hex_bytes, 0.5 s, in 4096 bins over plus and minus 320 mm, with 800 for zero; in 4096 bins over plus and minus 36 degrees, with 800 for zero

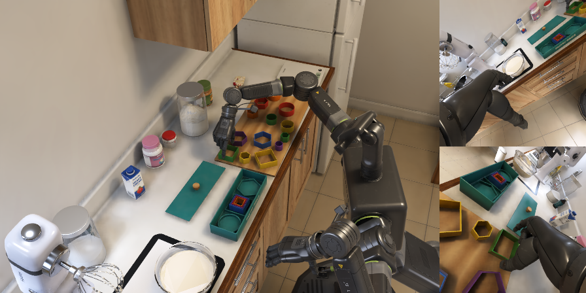R -45 1274 1334, 0 100 0, -41 0 -91, 55, tips 15 -1 124, 15 94 126, 6 43 74, -10 40 66, -22 39 60. L 132 1048 640, 0 100 0, 90 0 -43, 96, tips 15 12 123, 21 -106 124, 4 -106 125, -13 -107 122, -28 -104 102. Base. Camera 1331, -4 69 73, 100 6 0

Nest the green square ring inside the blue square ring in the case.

7FE7FE85F8008008006D5800800800800800800800800800800800800800800800800800800800800800000800800800800800800800800800800800800800800800800800800
